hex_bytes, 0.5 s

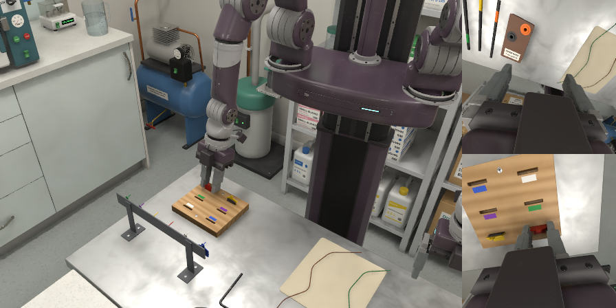R -58 745 879, -16 98 -16, -78 -2 62, 29. L 397 636 477, 0 100 0, -88 0 47, 94. Base. Camera 781, 0 59 81, 100 0 0

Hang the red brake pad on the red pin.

90A7C8633800800800B7B800800800800800800000800800800
